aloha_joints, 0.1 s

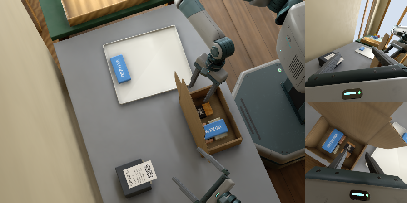R joints 106 27 -88 128 -96 83 80, 510 -22 121, 36 16 -92, 40 -92 -1, 74. L joints 52 57 -29 96 -53 55 -27, 676 263 230, 39 -91 -14, -84 -41 36, 128. Torso joints 519. Base. Camera 856 575 1850, -8 -34 -94, -94 35 -4
[0.905, 0.995, -0.515, 1.678, -0.929, 0.959, -0.471, 1.00, 1.843, 0.464, -1.537, 2.242, -1.683, 1.455, 1.397, 0.58, 0.519, 0.000, 0.000, 0.000]

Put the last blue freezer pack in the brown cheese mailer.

[0.905, 0.995, -0.515, 1.677, -0.929, 0.960, -0.471, 1.00, 1.803, 0.684, -1.507, 2.264, -1.633, 1.387, 1.004, 0.58, 0.519, 0.000, 0.000, 0.000]
